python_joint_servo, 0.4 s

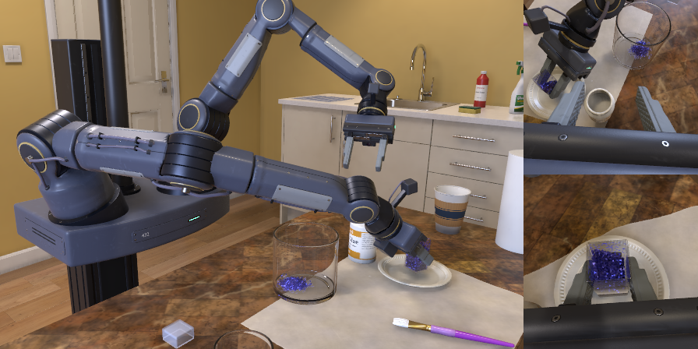R joints -14 94 45 37 140 -31 -39, 653 266 48, 29 70 -65, 93 -37 1, 36. L joints 7 26 -24 91 41 69 62, 503 275 218, 24 -67 -70, -94 -34 0, 59. Torso joints 482. Camera 978 -616 457, -63 73 -26, 76 66 1
right.servo_j([-0.238, 1.649, 0.783, 0.649, 2.449, -0.535, -0.678])
right.gripper.move(0.036)
left.servo_j([0.114, 0.459, -0.420, 1.582, 0.711, 1.200, 1.084])
left.gripper.move(0.059)
torso.move(0.482)

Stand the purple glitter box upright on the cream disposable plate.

right.servo_j([-0.233, 1.673, 0.790, 0.638, 2.445, -0.527, -0.694])
right.gripper.move(0.033)
